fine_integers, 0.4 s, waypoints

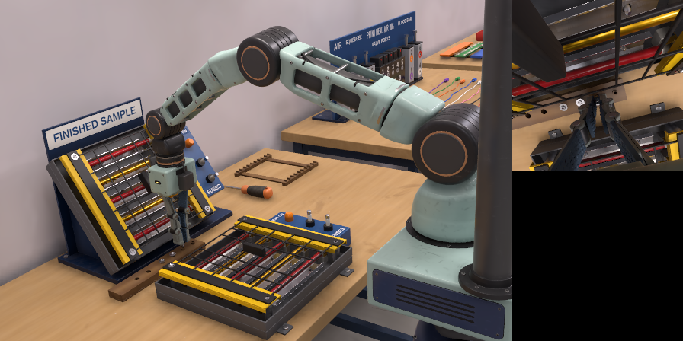R 684 0 58, 1 0 -100, 0 -100 0, 8. Base. Camera -316 909 714, 60 -72 -36, -79 -61 -8
68393,18,5814,31414,57,106,801,0,0,0

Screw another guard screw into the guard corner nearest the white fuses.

58046,-3715,13098,30746,6463,-96,506,-4,0,0
